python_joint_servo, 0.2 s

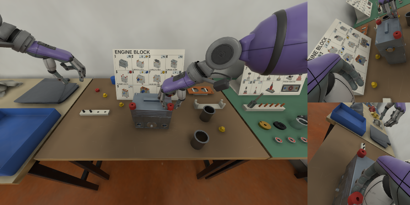R joints 153 44 -127 116 122 -35 -24, 454 -63 978, 1 -1 -100, 24 97 0, 20, tips 15 27 125, 23 62 125, 7 62 125, -10 43 56. L joints 127 67 -83 83 117 -77 -44, 536 322 1042, 0 0 -100, -50 86 0, 38, tips 15 -21 124, 23 -73 126, 7 -74 125, -10 -40 66. Torso joints 384. Base. Head 0 45. Camera 181 0 1265, 71 0 -71, 0 -100 0
right.servo_j([2.678, 0.768, -2.210, 2.021, 2.123, -0.610, -0.426])
right.gripper.move(0.020)
right.move_thumb(0.015, 0.027, 0.125)
right.move_index(0.023, 0.062, 0.125)
right.move_middle(0.007, 0.062, 0.125)
right.move_ring(-0.010, 0.043, 0.056)
left.servo_j([2.222, 1.170, -1.457, 1.440, 2.040, -1.340, -0.765])
left.gripper.move(0.038)
left.move_thumb(0.015, -0.021, 0.124)
left.move_index(0.023, -0.073, 0.126)
left.move_middle(0.007, -0.074, 0.125)
left.move_ring(-0.010, -0.040, 0.066)
torso.move(0.384)
base.move(0.000, 0.000, 0.000)
head.move(0.000, 0.785)

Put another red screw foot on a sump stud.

right.servo_j([2.848, 0.679, -2.411, 2.115, 1.934, -0.413, 0.008])
right.gripper.move(0.005)
right.move_thumb(0.016, 0.037, 0.123)
right.move_index(0.023, 0.060, 0.124)
right.move_middle(0.006, 0.055, 0.122)
left.servo_j([2.222, 1.170, -1.457, 1.439, 2.040, -1.340, -0.766])
left.move_ring(-0.010, -0.040, 0.065)
head.move(0.000, 0.783)
